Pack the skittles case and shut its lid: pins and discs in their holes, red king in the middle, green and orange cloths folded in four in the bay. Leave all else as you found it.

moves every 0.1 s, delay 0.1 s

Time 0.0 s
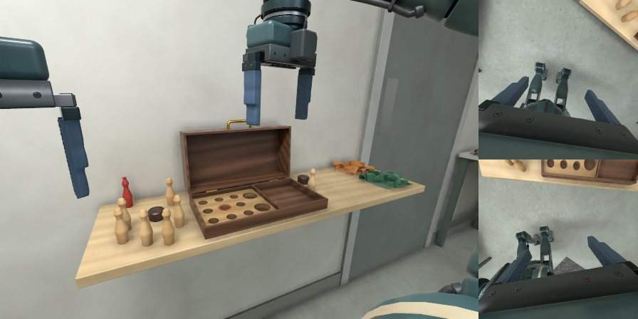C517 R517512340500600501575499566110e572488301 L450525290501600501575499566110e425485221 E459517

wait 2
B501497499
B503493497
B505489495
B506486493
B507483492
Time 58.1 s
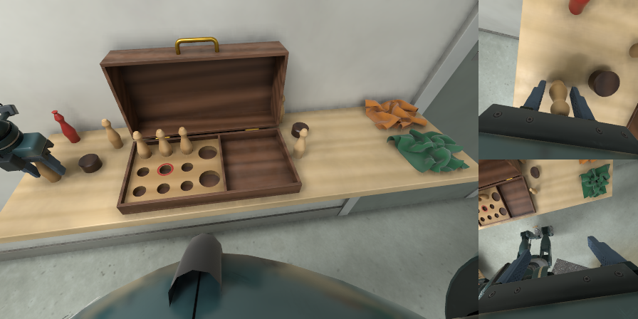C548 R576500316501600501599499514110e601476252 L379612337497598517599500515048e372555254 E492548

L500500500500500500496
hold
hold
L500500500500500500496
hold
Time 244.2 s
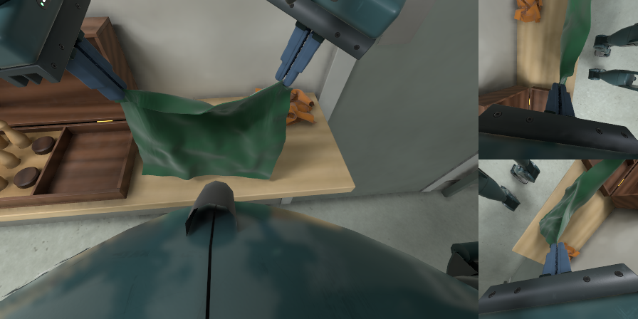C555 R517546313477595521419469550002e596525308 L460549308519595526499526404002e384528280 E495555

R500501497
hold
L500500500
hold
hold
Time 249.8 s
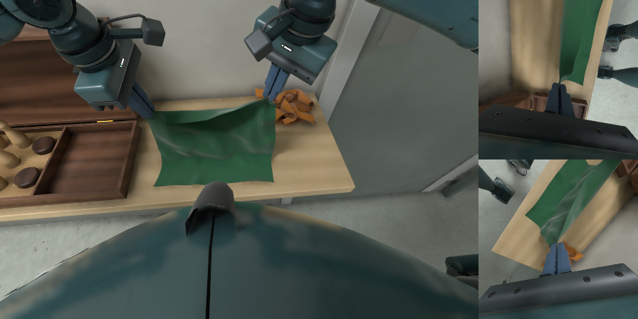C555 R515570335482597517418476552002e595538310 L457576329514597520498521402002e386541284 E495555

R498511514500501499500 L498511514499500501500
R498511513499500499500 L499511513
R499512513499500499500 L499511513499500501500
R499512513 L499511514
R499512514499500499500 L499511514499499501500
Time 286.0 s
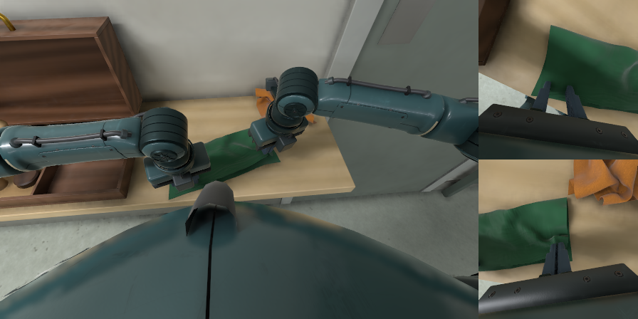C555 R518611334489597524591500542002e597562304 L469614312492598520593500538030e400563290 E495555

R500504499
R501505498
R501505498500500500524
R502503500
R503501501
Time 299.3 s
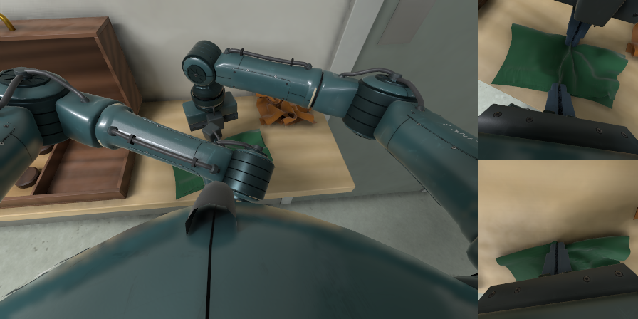C555 R486612342500600500594500534003e555560315 L492612317480584551593500537003e432552306 E495555

R501485501500502500500 L500485499e500481503
R500485500 L499485500500501500500e501477503
R500486500500501500500 L499486500500502500500e499481502
R500486500500502500500e501489503 L499486499
R501486501e502491502 L499486499499501500500
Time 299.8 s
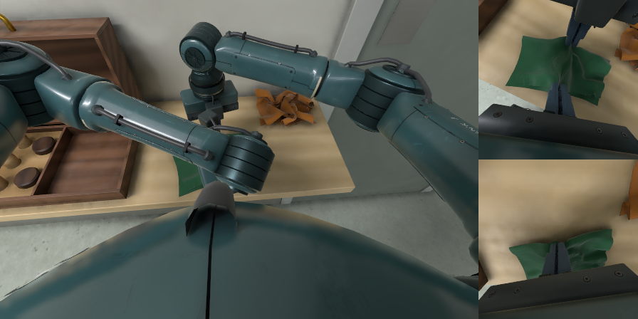C555 R486604342500600500595500531003e556556317 L491603317481584552594500534003e431542308 E495555

R501488501500501500500e501494501 L500488500e499489501
R500493500e500496501 L500492500500501501500e501488500
R500496500e499497501 L500496500e501492499
hold
hold
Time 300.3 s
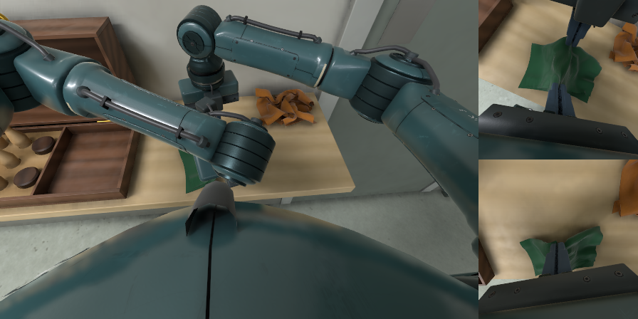C555 R486599342500600500595500530003e556554317 L491599317482584552595501533003e431538308 E495555

hold
hold
R500496501500501500500 L500496500500501500500
R500491501500502500500 L499491500
R500485501501503500500 L498485500500502500500
R500481501501504500500 L497481499500503500500
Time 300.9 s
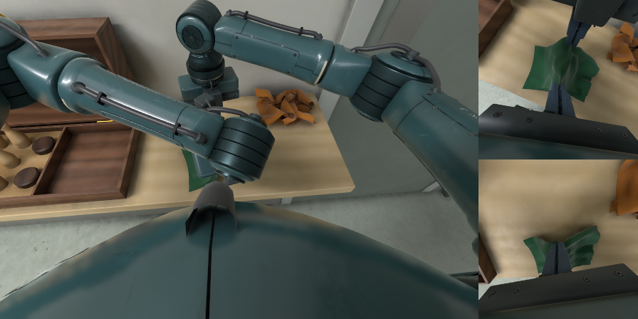C555 R487596342500600500596500527003e556552318 L491595317483584552595501531003e430537308 E495555

R501479501500504500500 L497479500500504500500e491485498
R501479501500504500500 L497479500500504500500e493476497
R501480501500503500500e500484502 L497480500500504500500e493472496
R500480501500504500500e501478503 L497480500500504500500e492478496
R500480502500504500500e501480502 L497480500499504500500e492483495
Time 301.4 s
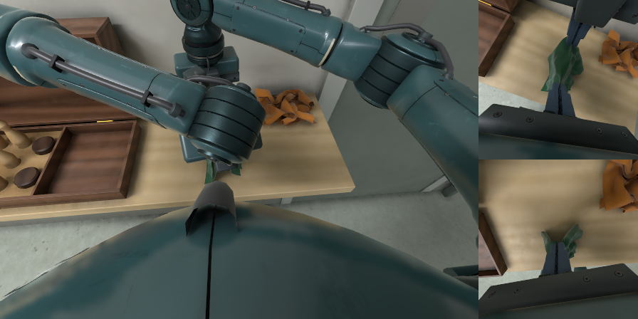C555 R487585343500600500598500521003e556545319 L489585317487583554597500524003e426526306 E495555

R501480501500504500500e499481502 L497480500499503500500
R501479501500504500500e501479501 L497479500500503500500
R501479502500504500500 L497479500500504500500
R501480502500504500500e500480500 L497479501500504500500e494493496
R501481501500503500500e500478499 L497481500500504500500e491492495
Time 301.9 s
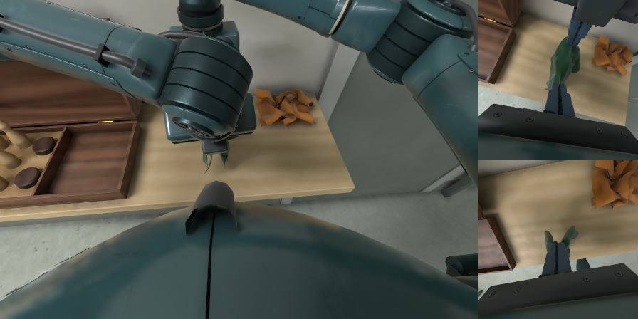C555 R487575343500600500599500514003e556537319 L488575317490584554598500518003e422520304 E495555

R501483501501503500500e501482499 L497484500500503500500
R501488501 L498488500
R500494501500501500500 L500493500
hold
R500500500
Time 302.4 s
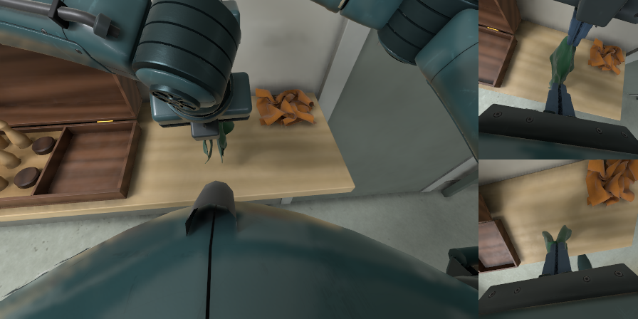C555 R487569343500600500599500511003e556530319 L487568317492584554599500515003e419517302 E495555

hold
hold
hold
hold
hold
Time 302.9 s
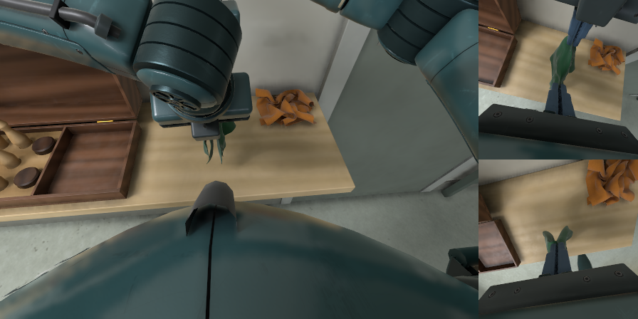C555 R487569343500600500599500511003e556530319 L487568317492584554599500515003e419517302 E495555

hold
hold
hold
hold
R502504500 L502504500
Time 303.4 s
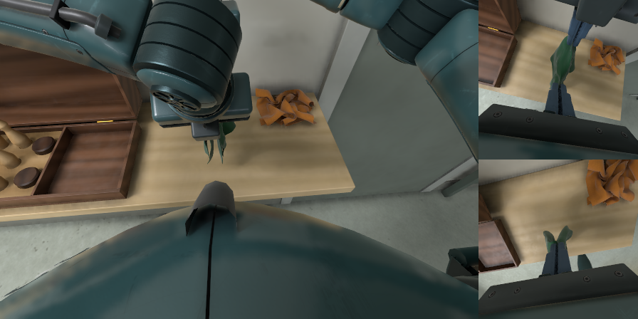C555 R487569343500600500599500511003e556530319 L487568317492584554599500515003e419517302 E495555

R504509500 L504509500
R506515500 L506515500
R508518500 L508518500500501500500
R509520500 L509520499
R509520500 L509520499
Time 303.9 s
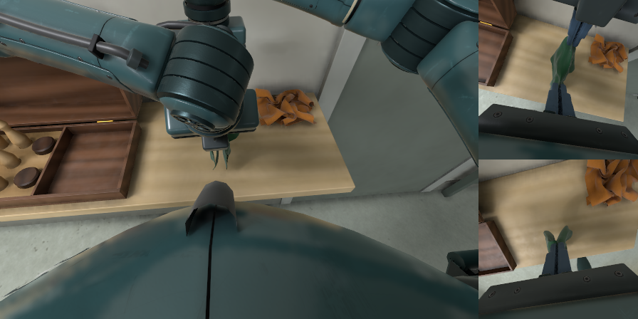C555 R491576343500600500599500511003e560534319 L490576317492584554599500514003e423521304 E495555

R509521500 L509520499
R509520500 L509519500
R507516500 L507516500
R505511500 L505512499
R502506500 L502506499
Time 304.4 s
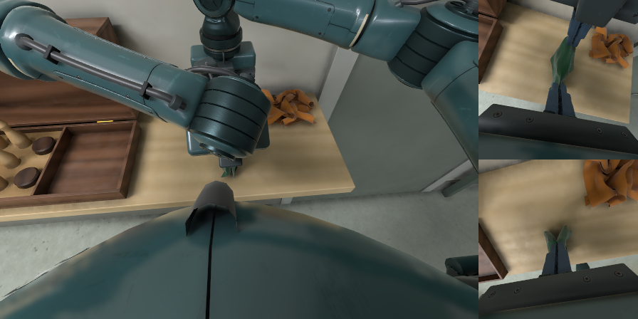C555 R495585343500600500599500511003e564540319 L494585317492584554599500514003e428526306 E495555

L501502500
R500500500
hold
hold
B500501500
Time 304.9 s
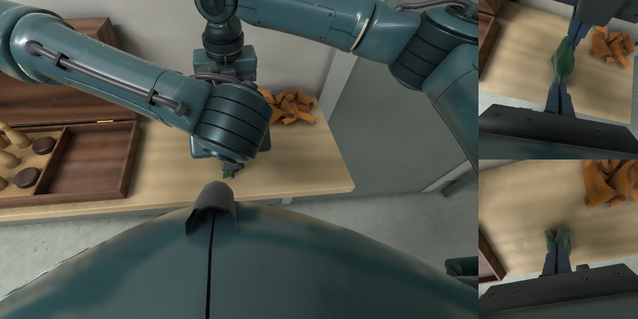C555 R495586343500600500599500511003e565540319 L495586317492584554599500514003e429527307 E495555

B500504500
B500509500
B500514500
B500518500
B500522500
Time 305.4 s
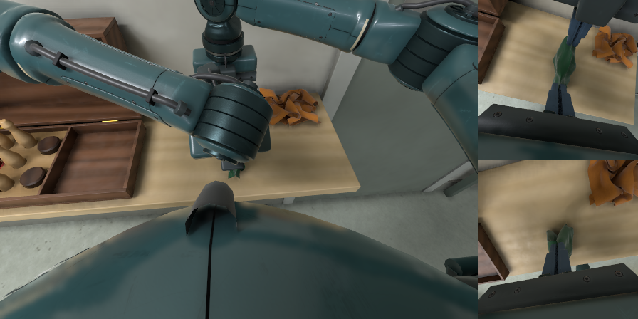C555 R495586343500600500599500511003e565540319 L495586317492584554599500514003e428527307 E495555

B500526500
B500529500
B500532500
B500534500
B500536500
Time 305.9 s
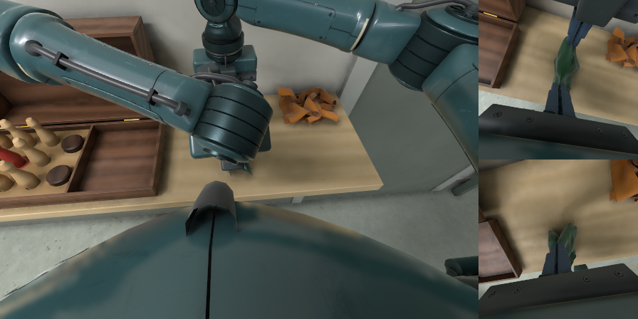C555 R495586343500600500599500511003e565540319 L495586317492584554599500514003e428527307 E495555

B500538500
B500539500
B500539500
B500538500
B499537500
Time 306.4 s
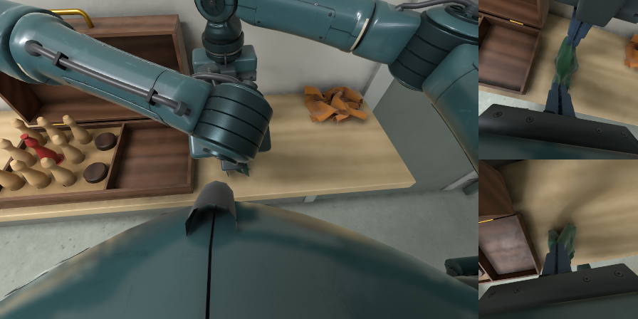C555 R495586343500600500599500511003e565540319 L495586317492584554599500514003e428527307 E495555

B499536500
B500535500
B500532500
B500529500
B500525499
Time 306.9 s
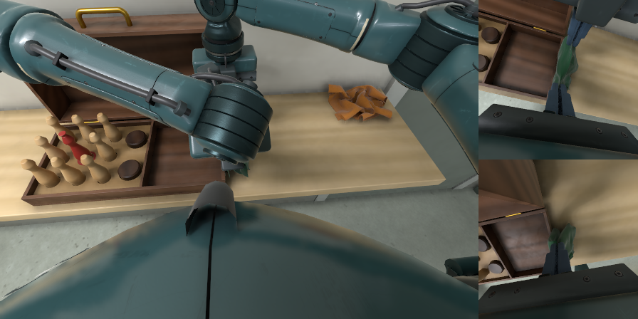C555 R495586343500600500599500511003e565540319 L495586317492584554599500514003e429527307 E495555

B500521499
B500518500
B500513501
B500509500
hold
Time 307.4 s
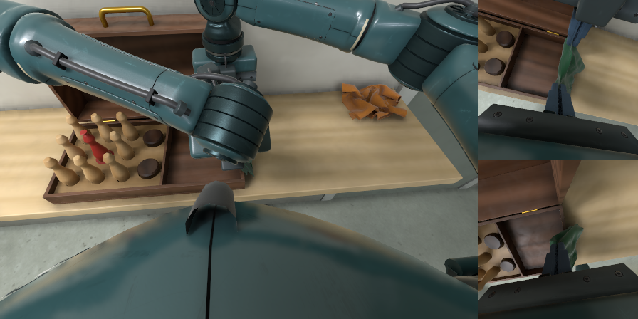C555 R495586343500600500599500511003e565540319 L495586317492584554599500514003e429527307 E495555

hold
hold
R497502500 L497502500
R492505500 L493504500
R486508500 L488507500
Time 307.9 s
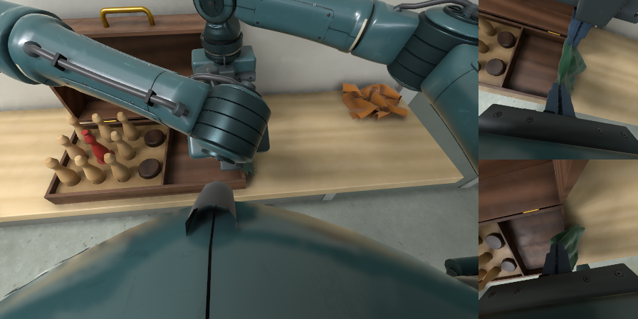C555 R493587343500600500599500511002e563540319 L493586317492584554599500514003e427527306 E495555

R483509500 L485509500
R482510500 L483511500
R482510500 L484510501
R482511501 L484510501
R482511500 L484510501
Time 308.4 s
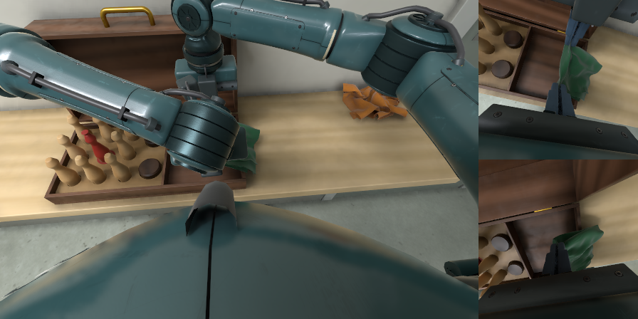C555 R484592343500600500599500511002e554543319 L485592317492583555599500514003e419530304 E495555

R482511500 L484511500
R483511500 L485511500
R485511500 L486511500
R487511500 L487511500
R488511501 L487512500e489501495
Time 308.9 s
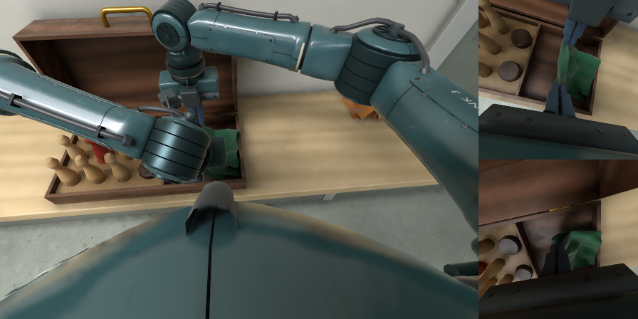C555 R476598343500600500599500511002e546546318 L477597317492583554599500514003e411533301 E495555

R488512501 L487512500e489502495
R487512500 L488512500
R487512500 L488512500
R489512500 L489512500
R489510500 L489510500
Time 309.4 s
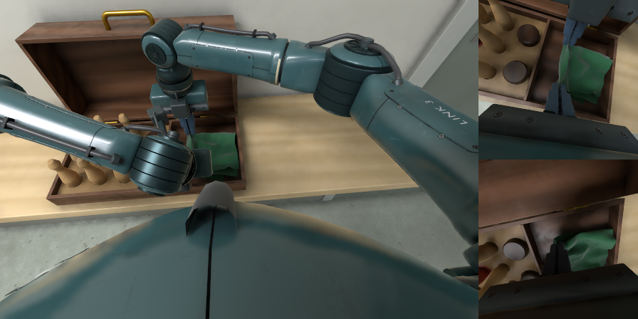C555 R469606344500600500599500511002e539549316 L471605317492584554599500514003e405537299 E495555

R490509499 L490509499
R491507499 L491508499
R491507499 L492507500
R491507499 L491507499
R493506499 L493506499
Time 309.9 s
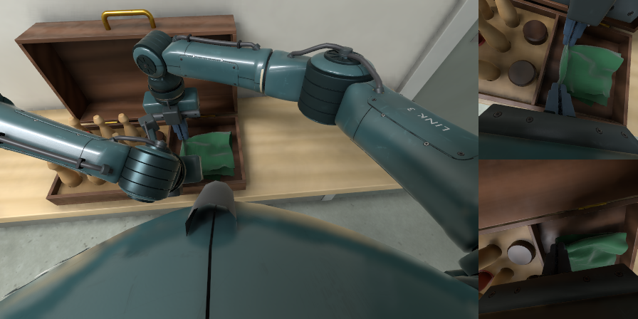C555 R464610343500600500599500511003e533551314 L466609317492583555599500514003e400539296 E495555

R495504500 L495504499
L498502500
L499500500
R500500500
hold
R500500500501500500518 L500500500500500500517
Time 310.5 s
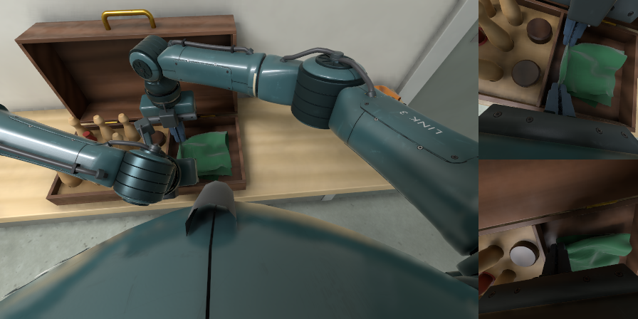C555 R463611343500600500599500511003e531552313 L465611317492583554599501514003e399540295 E495555

R499500500
R498500500500500500500 L499500500
hold
hold
R500500500
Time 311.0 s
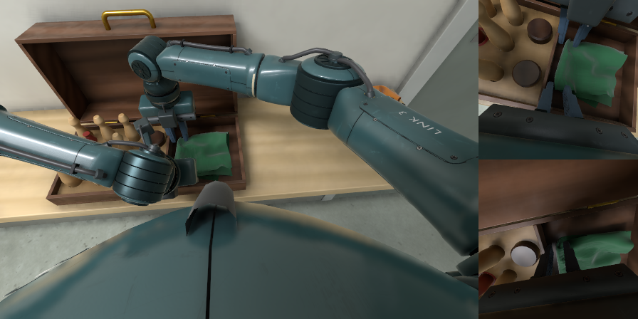C555 R463611343500600500599500511021e531552313 L464611317492583554599501514020e399540295 E495555

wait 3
R500497500 L500497500
R500494500 L500494500
R500490500 L500490500
R500488500 L499488500
R501486500 L500486500
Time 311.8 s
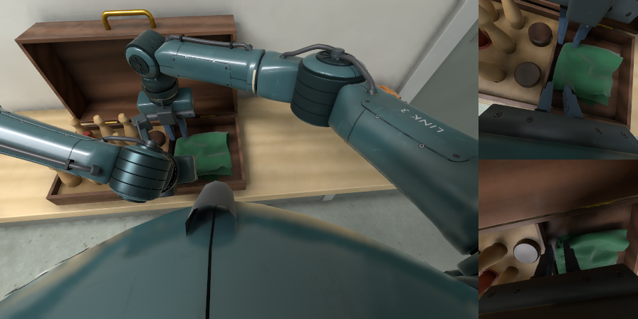C555 R463607343500600500599500511021e531550313 L464607317492584554599500514020e398538294 E495555

R503487500 L501486500
R507486500 L503485500
R512484500 L505485500
R516484500 L507485501e505487504
R518485500 L507485501
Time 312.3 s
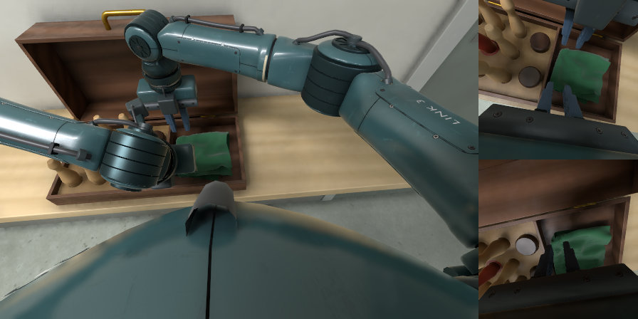C555 R467600343500600500599500511021e537547316 L466599317492584554599500514020e399533295 E495555

R518485500 L507485501
R517486500 L507486501
R514488500 L506488501
R511492500 L504491501
R506495500 L502495500
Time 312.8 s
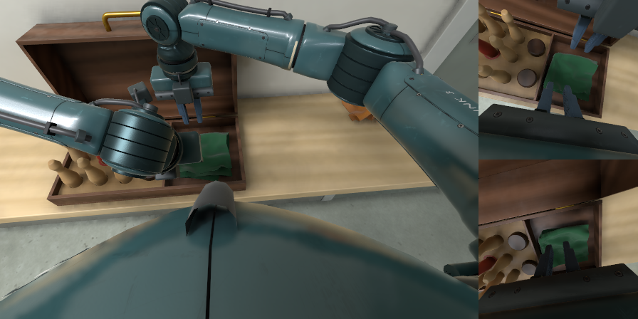C555 R475593343500600501599500511021e545545318 L469593317492583554599500514020e402529296 E495555

hold
hold
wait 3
R499501500
hold
hold
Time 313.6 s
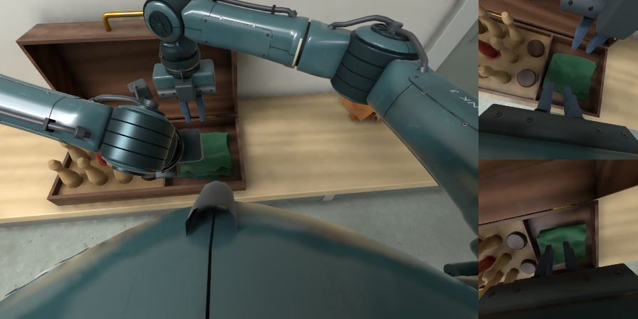C555 R476593343500600500599500511021e546545318 L470592317492583554599500514020e402529296 E495555

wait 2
B500497500
B500493500
B500489500
B501485500
B501481500
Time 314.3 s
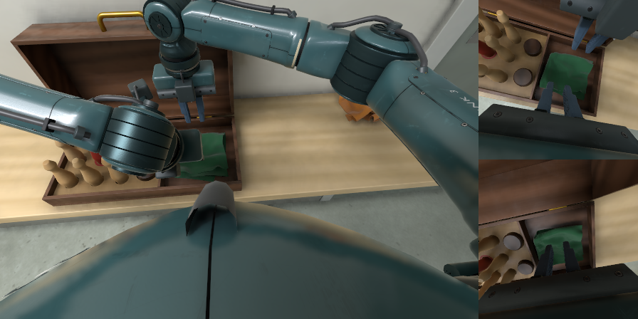C555 R476593343500600500599500511021e546545318 L470592317492583555599500514020e402529296 E495555

B501478500
B501475500
B501472500
B501469500
B501467500
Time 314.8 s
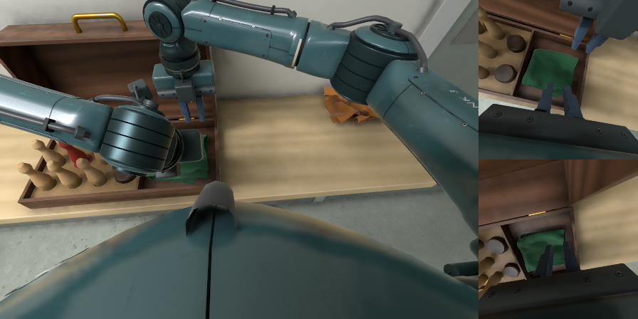C555 R476593343500600500599500511021e546545318 L470592317492583554599500514020e402529296 E495555

B501465500
B501463500
B501462500
B501461500
B501460500
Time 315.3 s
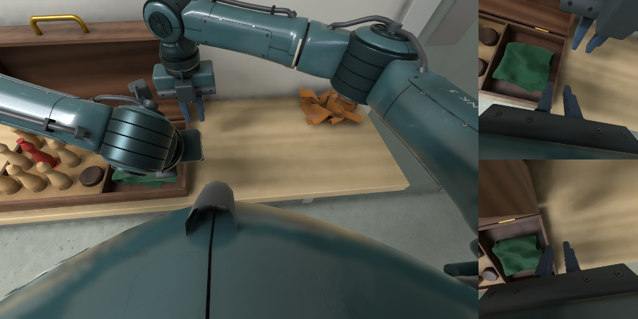C555 R476593343500600500599500511021e546545318 L469592317492583554599500514020e402529296 E495555

B501460500
B501460499
B501461499
B501462500
B501463500
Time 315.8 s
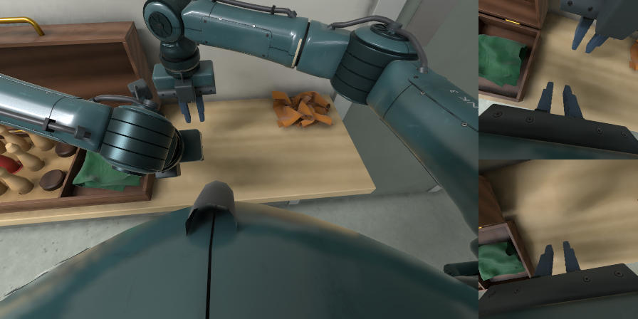C555 R476593343500600500599500511021e543545318 L469592317492583554599500514020e400529296 E495555

B501465500
B501467500
B501470500
B501472500
B501474500
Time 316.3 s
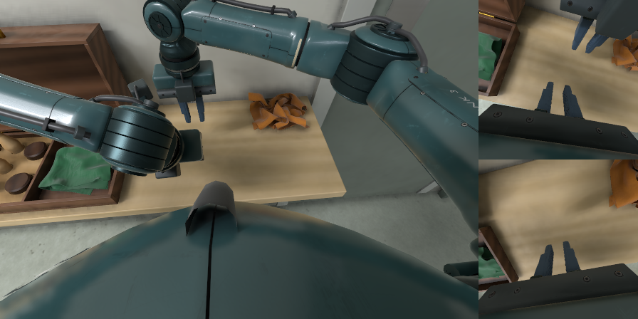C555 R476593343500600500599500511021e545545318 L469592317492583554599500514020e402529296 E495555

B501478500
B501481500
B501485500
B500489500
B500493500
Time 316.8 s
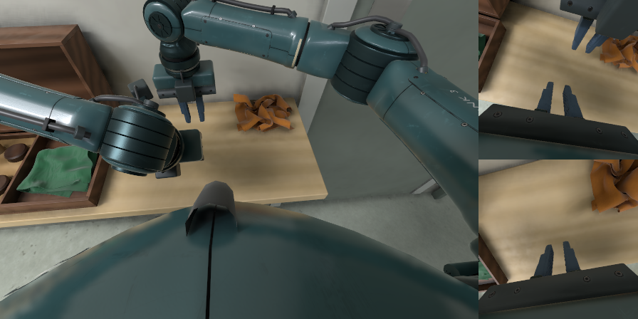C555 R475593343500600500599500511021e545545318 L469592317492583554599500514020e402529296 E495555

B500496500
hold
hold
hold
R508500501500497500516 L501500503499502500510
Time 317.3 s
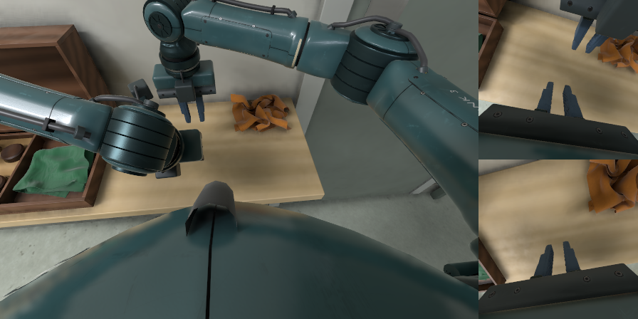C555 R476593343500600500599500511021e546545318 L470592317492583554599500514020e402529296 E495555

R518500502501494500500 L503500507497504500500
R530500504502491501500 L505500510496507500500
R536500504502488501500 L507500513495509500500
R540500505502486501500 L507501514494510500500
R540500505502486501500 L507501514493510500500
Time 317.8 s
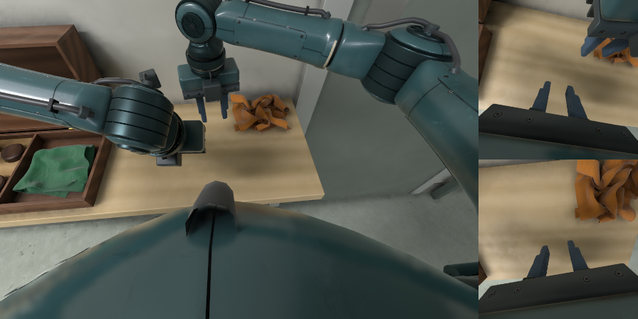C555 R491593345498600504596500528037e562546319 L472593323499588548600501501030e400529295 E495555

R541500505502487501500 L507501514494510500500
R541500505502487501500 L508501514494510500500
R538502506502487501500 L509501514494511500500
R536503506502487500500 L511502516494511501500
R532504507501487500500 L514504519493513502500
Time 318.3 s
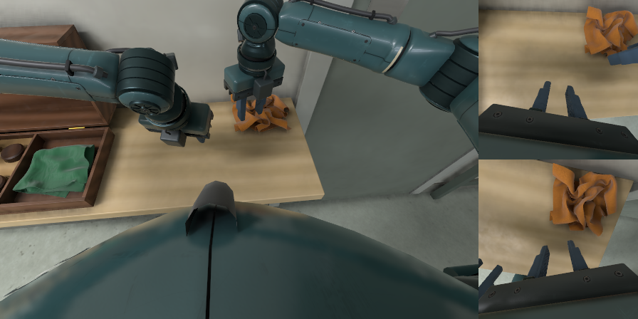C555 R511593348495600508586500551037e582547314 L476593330506592538598501482030e401529296 E495555

R528505507501487501500 L517506521493514503500
R525507508501487501500 L518507522494515503500
R525508508501488501500 L519507521494515503500
R525508509501488501500 L519507521494515503500
R525507509501488501500 L520507522494515503500
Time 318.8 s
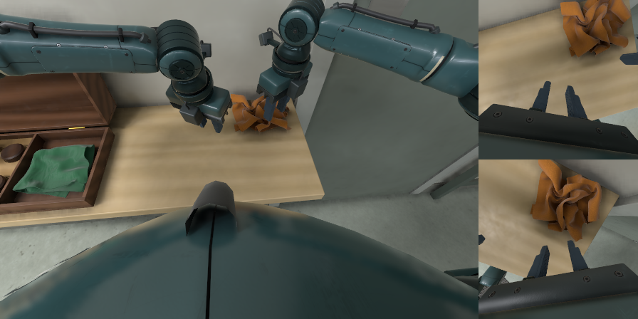C555 R525597352492599509572500569037e594548309 L486597342509597524590502456030e413531302 E495555

R525507509501488501500 L520508522494515503500
R524507508501488501500 L518507521494514502500
R520506507500490501500 L515506517495512502500
R515505505500493501500 L511503512497509502500
R508503502500496500500 L506502506499505501500
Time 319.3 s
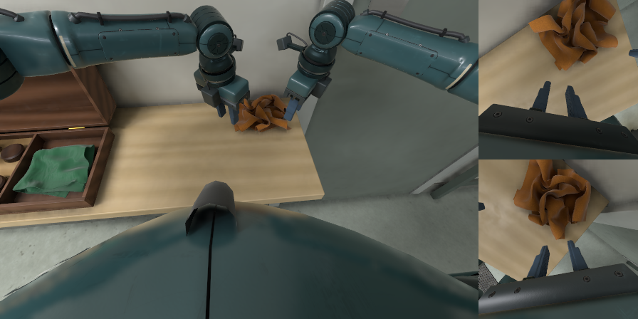C555 R537600356488599508558500582037e601550305 L494600351509599512578500437030e426535307 E495555

hold
R499499500
hold
hold
R500500500
R499501501501500501506e501505500 L501501501500500500512
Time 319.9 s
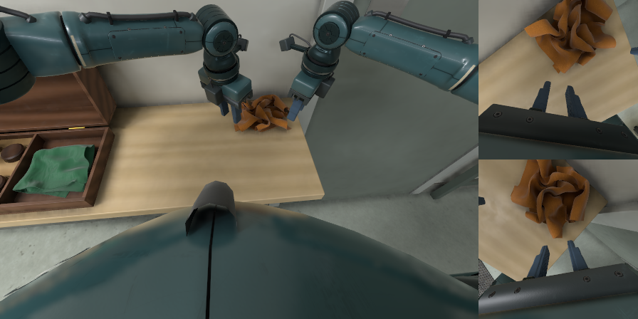C555 R537600356489599508557500582037e601550304 L495600352509599512577500436030e427535307 E495555

R498504502 L504504503500501499500
R496508503501500502500 L507507506501503498500
R494510504502500503500 L510510508503504498500
R494513504502500503500 L511514508503505498500
R494513504502500503500 L511514508503505497500
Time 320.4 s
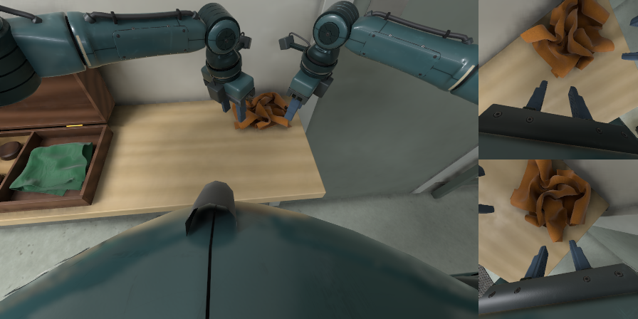C555 R535602357485598510557500582043e601551304 L498602355512598514574500433042e430538308 E495555

R495513504502500502500 L509513507502504498500
R496512503 L506512505
R498511502 L504511502
R499511501 L502511502
R499510501 L501510502
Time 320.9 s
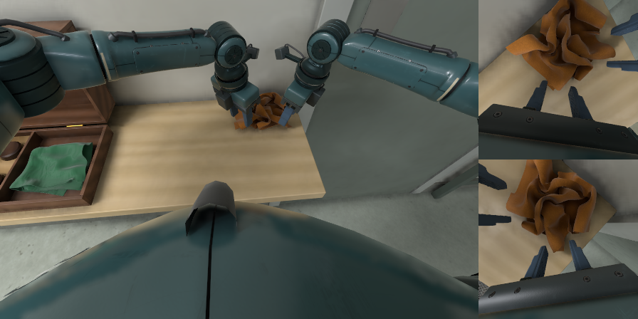C555 R533608359483598512557499582043e600554304 L501608357515598515571500429042e433542308 E495555

R499508501 L501509501
R499505500 L501505500
hold
L500500500
hold
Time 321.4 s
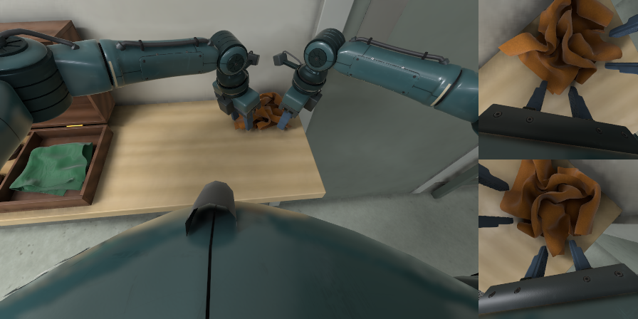C555 R533611359483598512557499582043e599555304 L502611358515598515571500429042e434543308 E495555

hold
hold
hold
R501500501
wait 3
R500502500 L500502500
R500505499 L499504499
R500506499 L499506498
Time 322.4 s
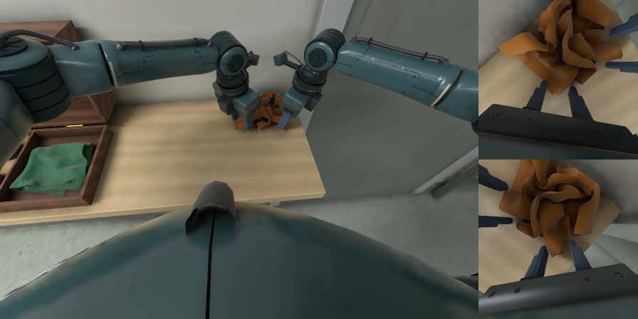C555 R533612359483598512557499582043e599555304 L502612358515598515571500429042e434544308 E495555

R500505500 L499506499
R500503501
hold
L500500499500500499500
hold
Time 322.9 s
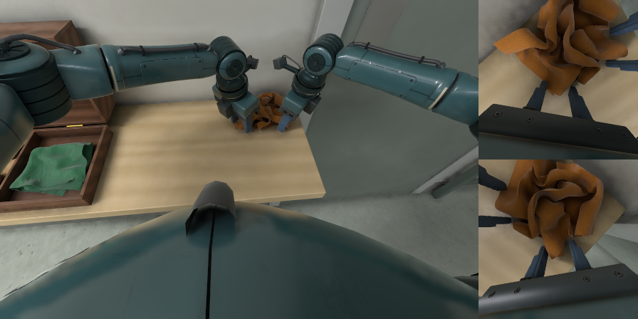C555 R533613359483598512557499582043e599556304 L501614357515598515571500429042e433545308 E495555

hold
R500500500500500501486 L500500501500500500486
hold
R500500500500500500500
hold
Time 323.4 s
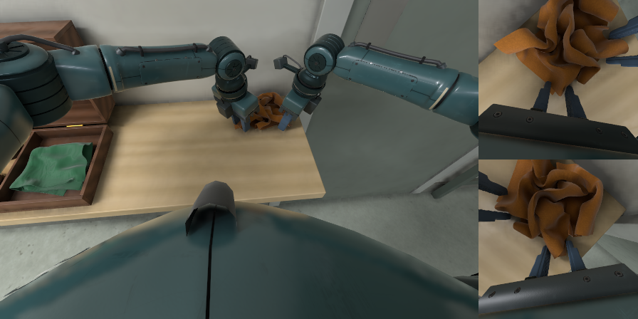C555 R533613359482598512557500582029e599556304 L501614357515598515571500429028e433545308 E495555

hold
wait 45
R500500500500500500490 L500500500500500500490
R500500500500500500490 L500500500500500500490
R500500500500500500490 L500500500500500500490
hold
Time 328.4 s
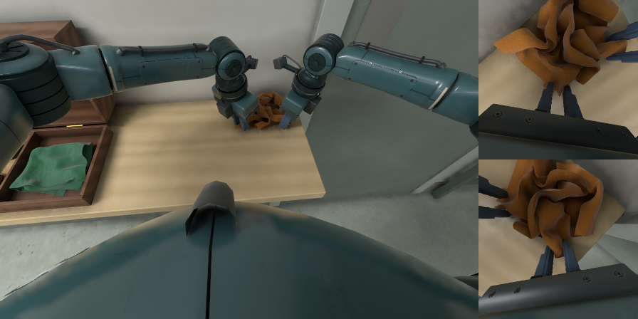C555 R533613359483598512557500582015e599556304 L501614357515598515571500429015e433545308 E495555

hold
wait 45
R500500500500500500493 L500500500500500500493
R500500500500500500493 L500500500500500500493
R500500500500500500493 L500500500500500500495
R500500500500500500495
